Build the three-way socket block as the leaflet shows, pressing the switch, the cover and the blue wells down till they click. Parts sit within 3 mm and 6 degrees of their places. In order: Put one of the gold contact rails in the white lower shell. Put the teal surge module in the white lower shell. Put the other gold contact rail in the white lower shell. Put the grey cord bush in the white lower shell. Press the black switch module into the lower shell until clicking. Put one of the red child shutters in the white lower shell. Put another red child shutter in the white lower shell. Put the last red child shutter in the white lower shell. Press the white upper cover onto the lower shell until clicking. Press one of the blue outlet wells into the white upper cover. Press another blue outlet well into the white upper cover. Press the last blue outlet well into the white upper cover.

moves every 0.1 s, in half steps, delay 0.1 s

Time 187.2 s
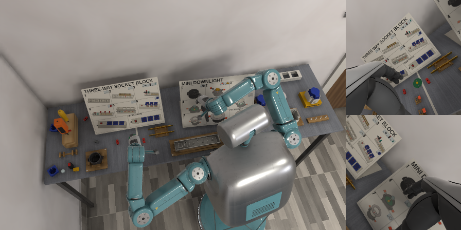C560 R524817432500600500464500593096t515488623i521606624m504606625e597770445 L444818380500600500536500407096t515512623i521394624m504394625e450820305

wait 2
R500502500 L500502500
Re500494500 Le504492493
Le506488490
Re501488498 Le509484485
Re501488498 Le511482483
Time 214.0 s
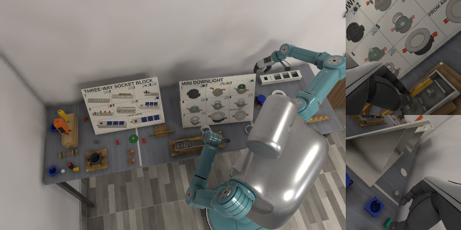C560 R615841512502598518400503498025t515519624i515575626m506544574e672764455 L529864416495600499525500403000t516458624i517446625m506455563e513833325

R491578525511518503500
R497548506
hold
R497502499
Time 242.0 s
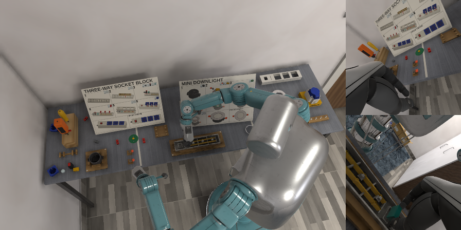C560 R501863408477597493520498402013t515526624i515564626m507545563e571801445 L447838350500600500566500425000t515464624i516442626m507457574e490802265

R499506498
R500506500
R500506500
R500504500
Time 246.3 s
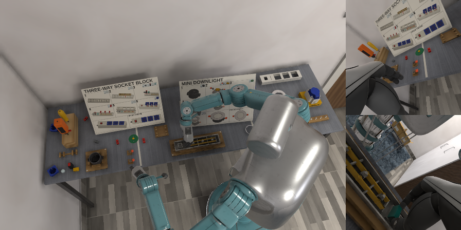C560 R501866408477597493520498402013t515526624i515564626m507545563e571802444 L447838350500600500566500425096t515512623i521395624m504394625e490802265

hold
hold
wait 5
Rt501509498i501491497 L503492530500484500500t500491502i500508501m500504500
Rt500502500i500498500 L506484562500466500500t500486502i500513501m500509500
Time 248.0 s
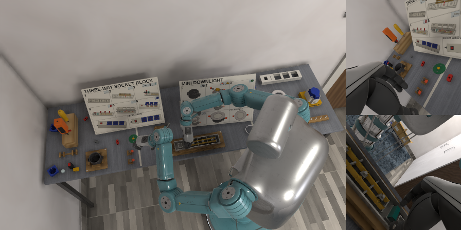C560 R501866408477597493520498402025t514519624i515573626m507545566e571802444 L451828389501600500599499489042t515482625i521427626m504423626e485812318

Rt500502500m500500506 L512478586500456500500t500497500m500504500e505438606
Rt500504500m500500502 L509482572500464500500t501498499i500503499e490420574
Rm500500502 L502488538501478502500t501493498i500505499m500503499e490444537
R500494500 Lt500499500i501500500m500501500
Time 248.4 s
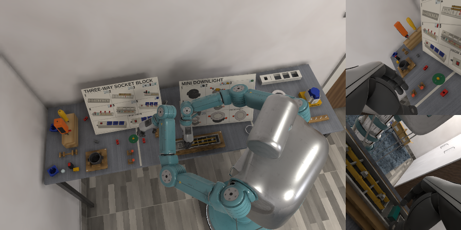C560 R501866408477597493520498402024t515520624i515573626m507545571e571802444 L454823406500600500598500519034t515478624i521430625m504429625e486800341

R500466500 Li500498501
R500436500500504500500m500500501
R504426503497520495500 L500502500500500500500i500499500m500499500
R507428505493536488500m500499501e523470542
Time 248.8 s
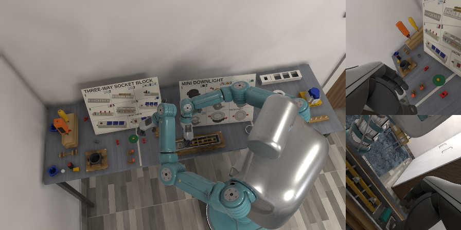C560 R501857408477597494517498402023t515521624i515573626m507544573e571799447 L454823406500600500598500520034t515478625i521429626m504429625e486798342

R508432507494546485500 L500500500
R508436507494550485500m500499501
R511438508494552485500
R512438510496552484500
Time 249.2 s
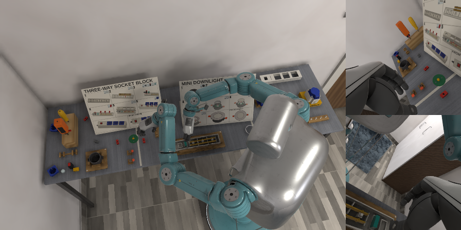C560 R503843410485599496482494402022t515521624i515573626m507543574e577793456 L454823406500600500598500521034t515478625i521429625m504428625e486798342

R511438508499552485500
R511438508499554485500e522450529
R512438510500552487500e520446525
R511444508501548488500e515450519
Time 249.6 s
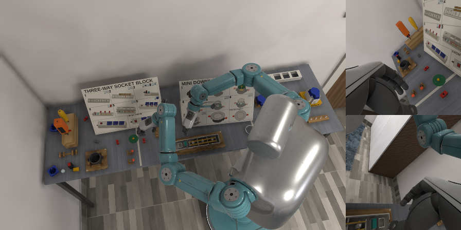C560 R506829412495600499445497416022t515521624i515573626m507543574e583784463 L454823406500600500598500520034t515478625i521429625m504428625e486798342

R507466505500530491500
R501488502500512496500
hold
hold
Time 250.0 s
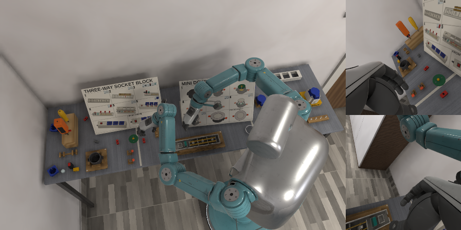C560 R507823413500600500431500428022t515521624i515573626m507543574e585777465 L454823406500600500598500520034t515478625i521429625m504428625e486798342

hold
B503504500
B508510500
R497502499 B513518500
B519525500
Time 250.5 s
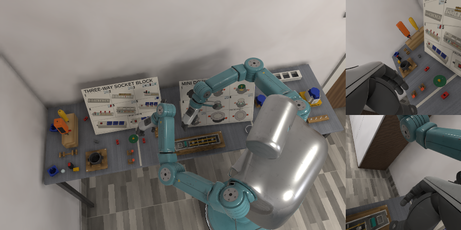C560 R505823412500600500431500428022t515521624i515573626m507543574e583777465 L452823406500600500598500520034t515478625i521429625m504428625e484798342

B524531500
B528536500
B531541500
B534546501
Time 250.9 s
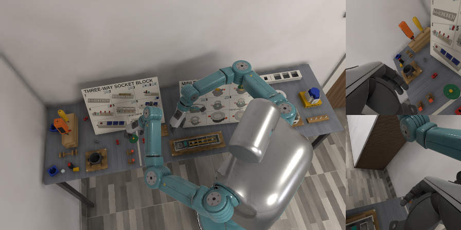C560 R489823408500600500431500428022t515521624i515573626m507543574e567777461 L435823402500600500598500520034t515478625i521429625m504428625e467798338

B537550501
B539552500
B540553500
B541553501
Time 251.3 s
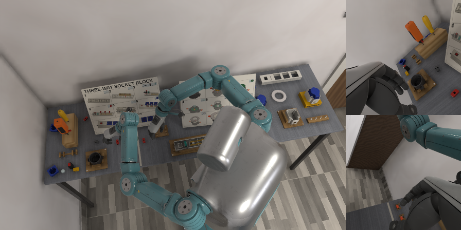C560 R465823402500600500431500428022t515521624i515573626m507543574e540777454 L412823396500600500598500521034t515478625i521429625m504428625e441798331

B540553501
B539552500
B537549500
B535545500
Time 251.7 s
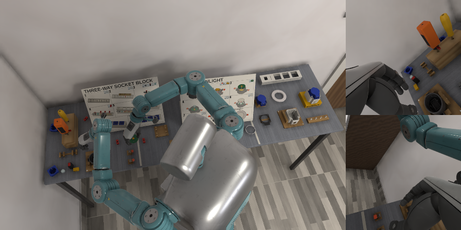C560 R432823394500600500431500428022t515521624i515573626m507543574e510777447 L379823387500600500598500521034t515478625i521429625m504428625e411798323

B531541500
B528537500
B524531501
B519525501
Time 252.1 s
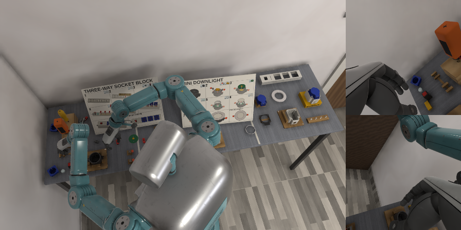C560 R409823388500600500431500428022t515521624i515573626m507543574e487777441 L356823382500600500598500521034t515478625i521429625m504428625e388798318

B513518500
B508511500
hold
hold
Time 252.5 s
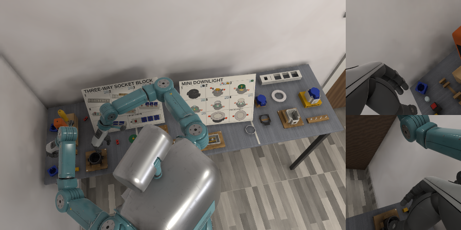C560 R398823385500600500431500427022t515521624i515573626m507543574e477777438 L345823379500600500598500521034t515478625i521429625m504428625e378798315

hold
hold
hold
R480520522500518500500t500498500i500502499
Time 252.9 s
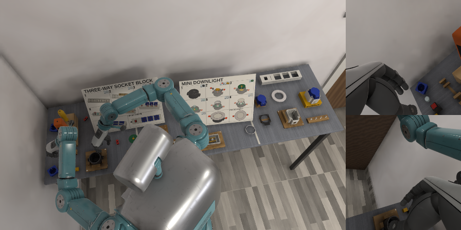C560 R399823386500600500431500427022t515521624i515573626m507543574e477777438 L346823379500600500598500521034t515478625i521429625m504428625e378798315

R460542548500538500500t500497500i500503499
R449556561500550500500
R443562564500556500500i500501500
R441566568500558500500
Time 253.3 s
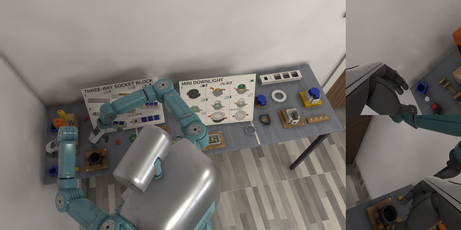C560 R392830394500600500416500445026t515519624i515576625m507543574e476780438 L345823379500600500598500521034t515478625i521429625m504428625e378798315

R442570567501558502500
R445574563501558502500e474528476
R449578558501556502500
R459578547501552502500
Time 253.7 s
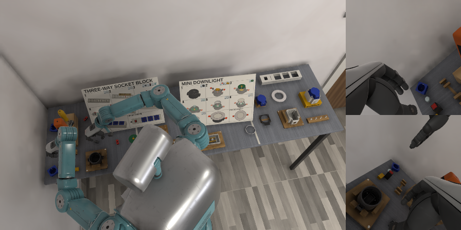C560 R380845408501600499401500485026t515518624i515576625m507543574e472786433 L345823379500600500598500521034t515478625i521429625m504428625e378798315

R473572530503544501500
R487544514503526501500
R495516503501510502500
hold
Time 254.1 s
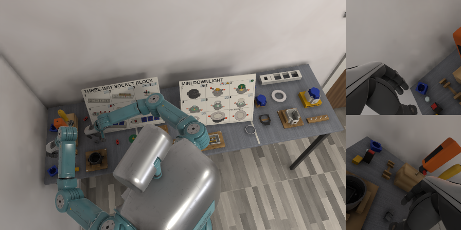C560 R374859416501600500401501516026t515518624i515576625m507543574e467793427 L345823379500600500598500521034t515478625i521429625m504428625e378798315

hold
R490520503
R483540507
R485548506
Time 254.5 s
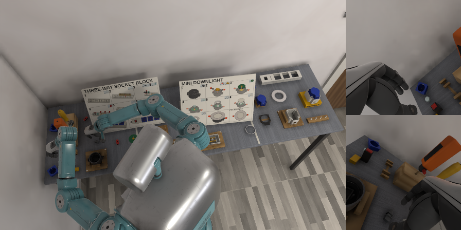C560 R373861416500600500401500517026t515518624i515576625m507543574e466794426 L345823379500600500598500521034t515478625i521429625m504428625e378798315

R489544506500498500500
R495536503
R498528501
hold
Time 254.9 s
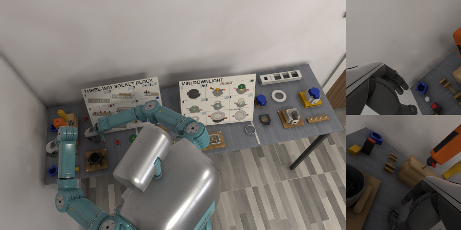C560 R370870417500600500401500516026t515518624i515576625m507543574e463799420 L345823379500600500598500521034t515478625i521429625m504428625e378798315

R500504500
R501500502
hold
hold
hold
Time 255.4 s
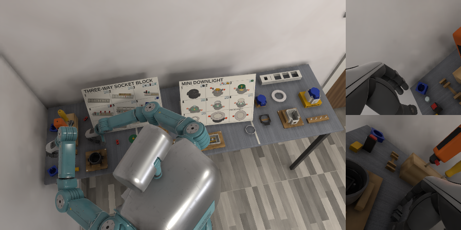C560 R370872417500600500401500516026t515518624i515576625m507543574e462800419 L345823379500600500598500521034t515478625i521429625m504428625e378798315

Rt500505500i500496500 L499534503e498504492
L497570504e501516486
Rt500505500i500496500 L497596504500502500500e511532487
Rt500504500i500496500 L497606504e519538492
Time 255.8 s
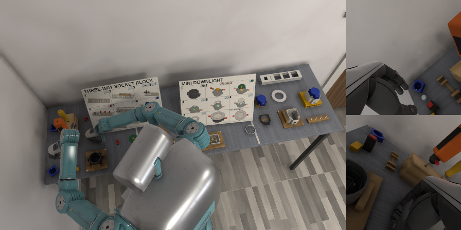C560 R370872417500600500401500516021t515522624i515572625m507543574e462800419 L345833380500600500598500521034t515478625i521429625m504428625e378799314

Rt500503500i500496500 L497600504
Rt500503500i500496500 L497580504
Rt500503500i500496500 L499546503
Rt500504500i500496500
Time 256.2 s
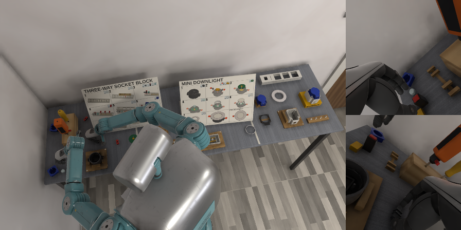C560 R370872417500600500401500516016t515525624i515569625m507543574e462800419 L344851380500600500598500520034t515478625i521429625m504428625e382807313

Rt500501500i500498500
Rt500505499i501494499m500500498
Rt501509497i502490497m500500497
Rm500500497
Rt501511497i501489497m500500497 L500500500
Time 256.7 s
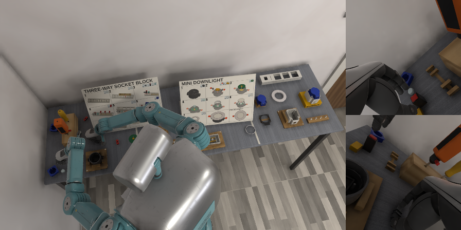C560 R370872417500600500401500516013t515527624i516567625m507543572e462800419 L344853380500600500598500520034t515478625i521429625m504428625e383807313

R500494500t501511498i501490498m500500497
R500466500m500500497
R504436500500498500500m500500497e512464535
R525416496500494500500
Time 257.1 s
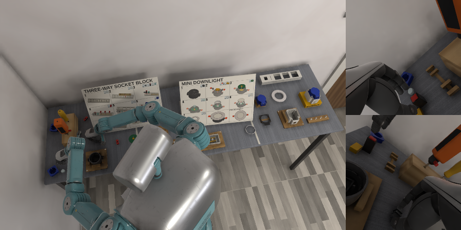C560 R370870417500600500401500516013t515527624i516567625m507543569e463799421 L344853380500600500598500520034t515478625i521429625m504428625e383807313

R549410494500490500500m500500497
R574420495500488500500
R593438492499486498500
R604454491499486498500m500501498e586470556
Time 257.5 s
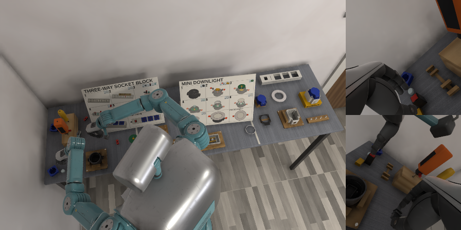C560 R380852416499600501400499510013t515527624i516567625m507543565e473790433 L344853380500600500598500520034t515478625i521429625m504428625e382807313

R608464490499488498500
R613474490499488498500
R613478490499488498500
R613480490499486498500
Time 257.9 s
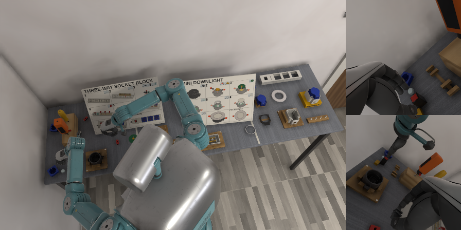C560 R403843414499600501400499500013t515527624i516567625m507544563e493785443 L344853380500600500598500520034t515478625i521429625m504428625e382807313

R610482489499486498500
R597484492499488498500
R578488493499492498500
R545494495e541484501
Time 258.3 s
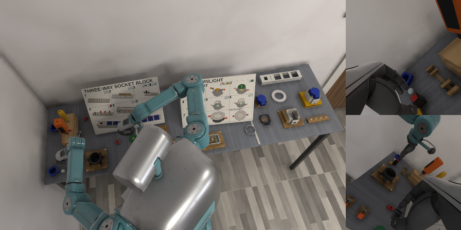C560 R426839412499600501400499491013t515527624i516567625m507544563e515781447 L344853380500600500598500520034t515478625i521429625m504428625e382807313

hold
R500500500499498498500
hold
hold
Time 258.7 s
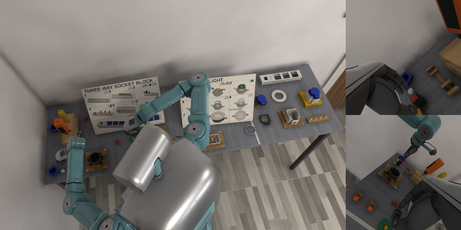C560 R431838411500600501401500489013t515527624i516567625m507544563e520779447 L344853380500600500598500520034t515478625i521429625m504428625e382807313

hold
hold
L489520497499502498500
L478540493
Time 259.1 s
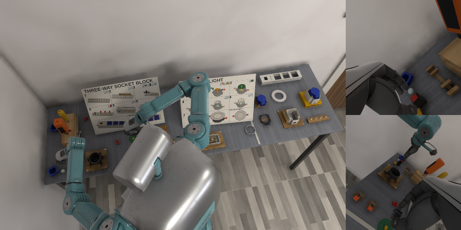C560 R431838411500600501401500489013t515527624i516567625m507544563e520779447 L344853380500600500598500520034t515478625i521429625m504428625e383807313

L481548494
L487544498
L495536498
L499528498
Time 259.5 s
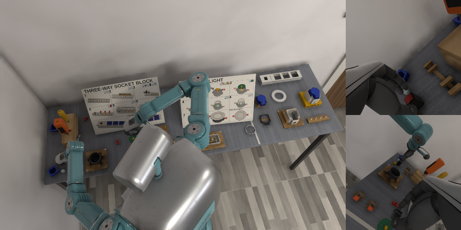C560 R431838411500600501401500489013t515527624i516567625m507544563e520779447 L340863379501600500598499519034t515478625i521429625m504428625e384809313

L500516500
hold
hold
hold
hold
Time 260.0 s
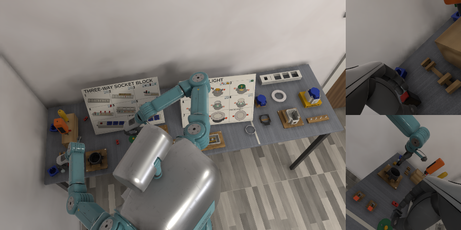C560 R431838411500600501401500489013t515527624i516567625m507544563e520779447 L340866379500600500598500519034t515478625i521429625m504428625e385810314

L500500500t500496500i500503500m500503500
Lt500494500i500505500m500505500
Lt500494500i500505500m500505500
Lt500495500i500505500m500505500
Lt500495500i500505500m500505500
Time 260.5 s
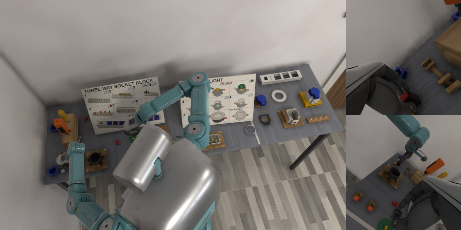C560 R431838411500600501401500489013t515527624i516567625m507544563e520779447 L340866379500600500598500519025t515473625i521433625m504433625e385810314

Lt500496500i500505500m500505500
Lt500495500i500505500m500505500
Lt500500499m500505500
Lt500496499m500501499
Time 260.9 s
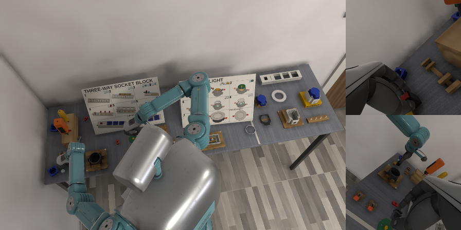C560 R431838411500600501401500489013t515527624i516567625m507544563e520779447 L340866379500600500598500519015t515469625i521439626m504438626e385810314

Lt501490497i500505498m500502498
Lt501483495i499508497m500503498
Lt501483494i499509496m500505498
L500494500500502500500t501484495i499510496
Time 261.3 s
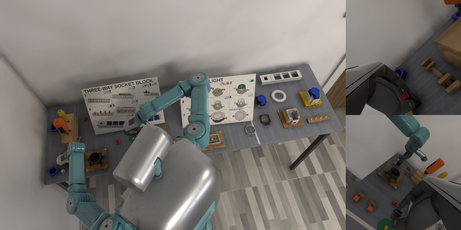C560 R431838411500600501401500489013t515527624i516567625m507544563e520779447 L340866379500600500598500519013t515467624i521439625m504439625e385810314

L500468500500506500500
L502442499500512500500
L508432494500528500500e466486457
L516436487500544500500
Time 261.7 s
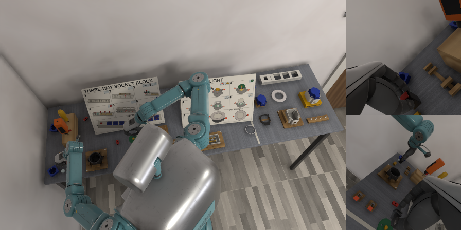C560 R431838411500600500401500489013t515527624i516567625m507544563e520779447 L341858379500600500599500512013t515467624i521439625m504439625e383809311

L527444479500552500500
L538454473500554500500
L544464468499554498500
L549470465499554498500
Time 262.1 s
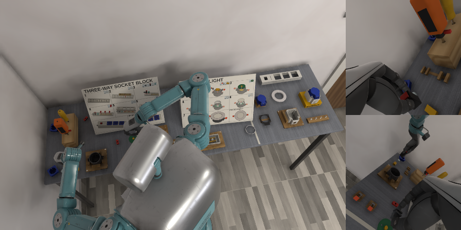C560 R431838411500600500401500489013t515527624i516567625m507544563e520779447 L347846374499600500596501474013t515467624i521439625m504439625e375808296

L552476461501554497500e481488422
L554482460501554497500e486484422
R500500500 L555486462499554498500
L555488462500554500500
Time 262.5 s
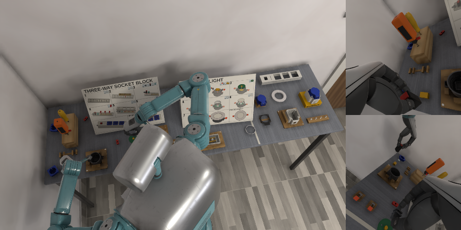C560 R431838411500600500401500489013t515527624i516567625m507544563e520779447 L358841366500600500578500438013t515467624i521439625m504439625e371806280

L554492460499554498500
L554494460499554498500
L554494460501554497500
Rt502510498i501489497m500501499 L555494462501552497500
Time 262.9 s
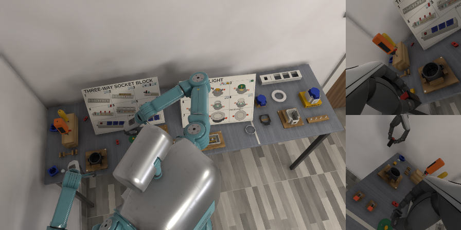C560 R431838411500600500401500489013t515527624i516567625m507544563e520779447 L369839358499600500551500414013t515467624i521439625m504439625e371802265

L552494461500552500500
L549498465500548500500
L529498478499530498500
L510500493
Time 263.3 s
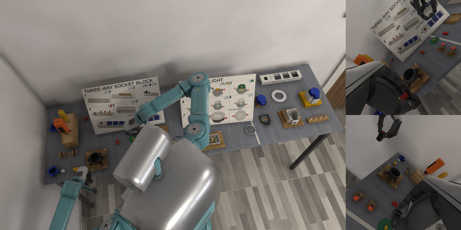C560 R431838411500600500401500489014t516527624i515566625m507545562e520779447 L381838349499600500512500401013t515467624i521439625m504439625e371797254

hold
hold
hold
B500500494
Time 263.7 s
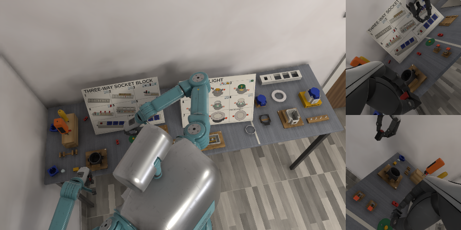C560 R431838411500600501401500489014t516527624i515566625m507545562e520779447 L381838349500600500511500401013t515467624i521439625m504439625e371796253

B500500484
B500500472
B500500462
B500501453
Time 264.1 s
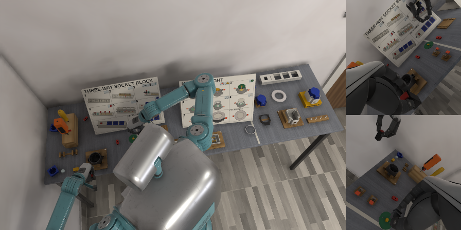C560 R437838414500600501400500495014t516527624i515566625m507545562e526779445 L384838355500600500504500400013t515467624i521439625m504439625e369796259

B500501444
B500501437
B500501431
Rt500511497 B500501427
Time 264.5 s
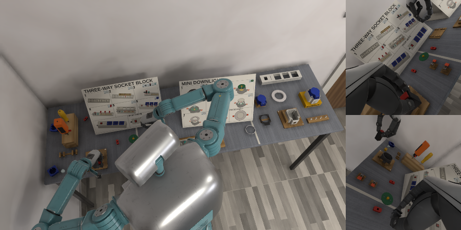C560 R456838421500600501401500513014t516527624i515566625m507545562e547779436 L392838373500600500486500401013t515467624i521439625m504439625e360796279

B500501425
B500501424
B500501425
B500501428
